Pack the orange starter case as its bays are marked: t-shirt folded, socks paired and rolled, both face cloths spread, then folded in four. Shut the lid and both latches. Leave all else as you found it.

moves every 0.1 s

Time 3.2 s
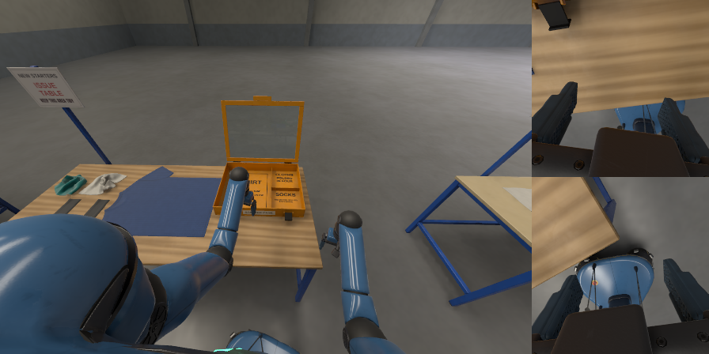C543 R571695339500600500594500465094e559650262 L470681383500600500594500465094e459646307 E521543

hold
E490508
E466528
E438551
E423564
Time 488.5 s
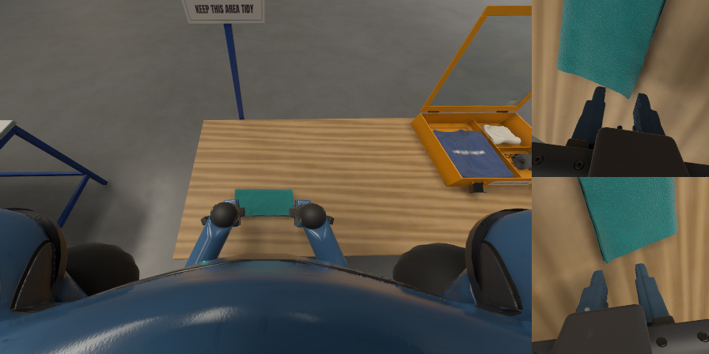C560 R531681313498593538508463592034e564649221 L467682313500594535513535407034e432650224 E500560

R522493511501512505500 L507496508497487494500
R521493511501512505500 L508497507497487495500
R521493510501512505505 L509497507498487495500
R520493510501512504500 L510498507498487495500
R519494511501512504500 L511498507497487496503
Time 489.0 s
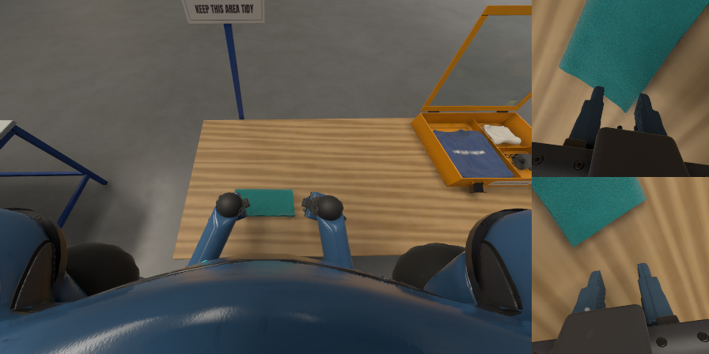C560 R543677319498592540532463587039e556650221 L472680317501595531539528412041e436652232 E500560

R519494512501512505500 L512498507497487497500
R519495511501513505500 L513499507497487497500
R518495511501513504500 L514500507497487497500
R517495512501513505503 L516501506496486498500
R516495512501513506500 L519501506496486497500
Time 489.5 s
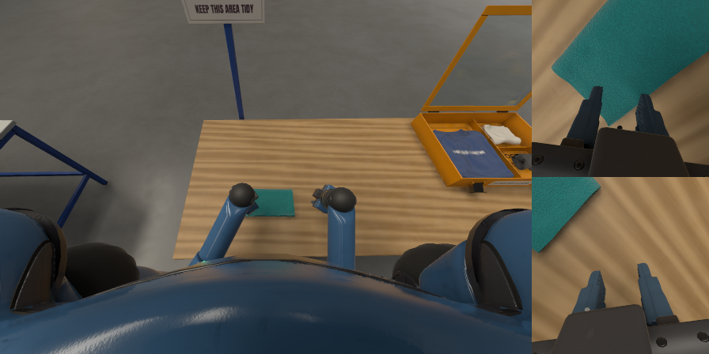C560 R552675325499591541554466577039e551651226 L479680320498597525559521422040e441653242 E500560

R516495513501513506500 L521501507496486497503
R516496513501513506500 L523502506496485496500
R516496513501513506500 L524503506496485496500
R515496512501513506500 L525503506497486496500
R515496512501513506500 L525503506497486496500
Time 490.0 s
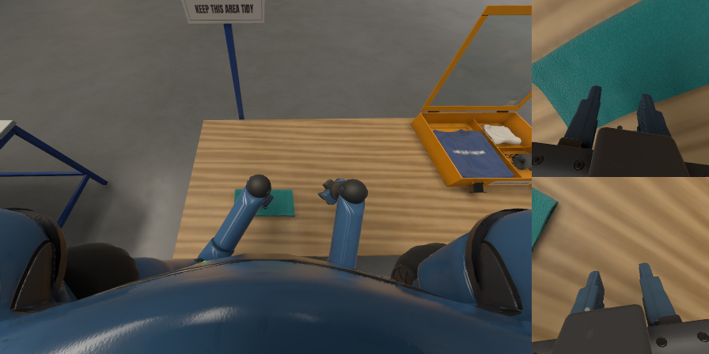C560 R561672332499590543577473558042e550653235 L493682324499599517581511443043e448653253 E500560

R514496512500512506503 L525503505497486496500
R513497510500512506500 L525504505498486497500
R513497509501512505500 L524504505499487498500
R512497508500512505500 L522503504499487498500
R511496508500512505500 L521503504499488499500
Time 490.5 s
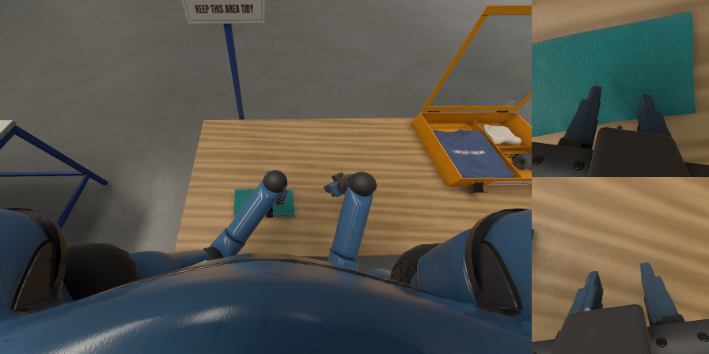C560 R568671337499590544589481541045e550653242 L505684326500599514593505464043e456651261 E500560

R511496507500511505500 L520503503499489500500
R511497506500511505500 L519503503499489500500
R510498505500511504500 L519504503498489500500
R509497505500510504503 L518505503497489501500
R509497505500510505500 L517504502496490501503
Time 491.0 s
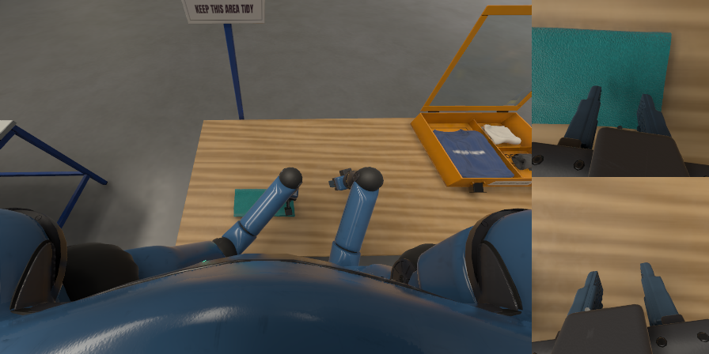C560 R574669341500590544598491519045e552653248 L517686328495599509599506486043e464649267 E500560

R509498505500510505500 L518504502496491501500
R508498504500510505505 L518505502496491501500
R507498502500509505500 L517505502496491500500
R506498502500508505500 L515504501496492500500
R504498501500505503500 L509502500497495500500
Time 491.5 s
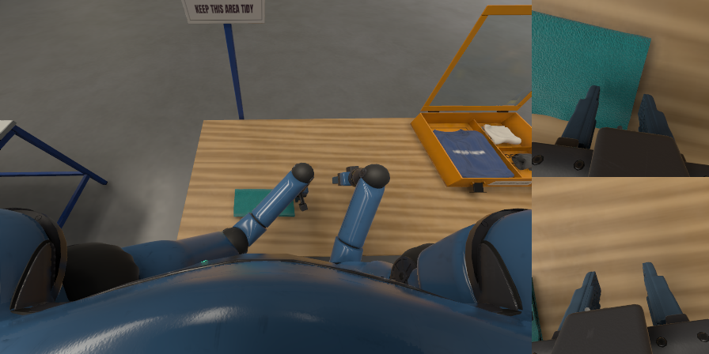C560 R578668343499590544600500503050e553653251 L525689329493600501600507501046e472644274 E500560

hold
L499500500500500500500
hold
hold
hold
L501504498500500501500
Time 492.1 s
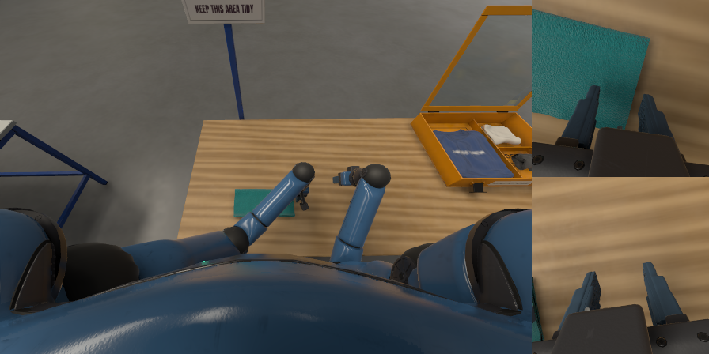C560 R578668343499590544600500502050e554653251 L526689329493600500600507502046e473644274 E500560

L500508497500500503500
R500500500 L500510497500500503500
L500510497500500503500
L500510498500501503500
L500509498500501503500
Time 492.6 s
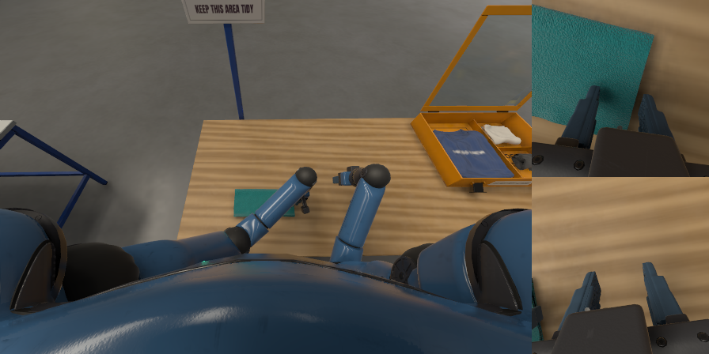C560 R578668343499590544600500502050e554653251 L526695328488599500599512502046e474644274 E500560

hold
L500501499
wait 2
L500500500
L500501500
L500502500
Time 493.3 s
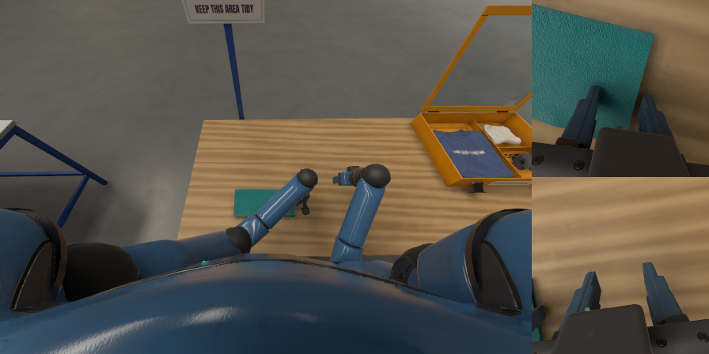C560 R578668343499590544600500502050e554653251 L526696327486599500599514501046e474644274 E500560

hold
hold
L500501500
L499502500500500500496
hold
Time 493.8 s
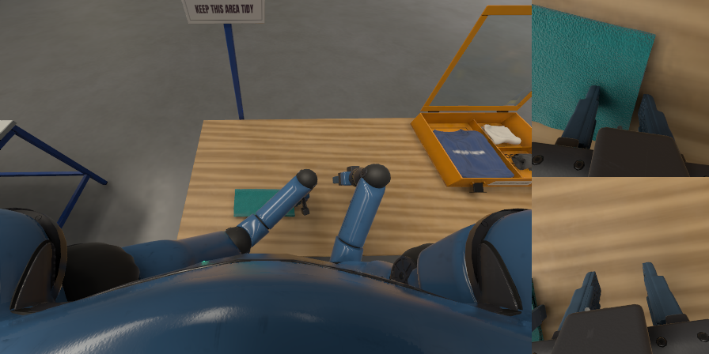C560 R578668343499590544600500502050e554653251 L526697327486599500599514501046e474644274 E500560

L498500500500500500492
L497500500
L498500500500500500492
L498500500
L498501500500500500496
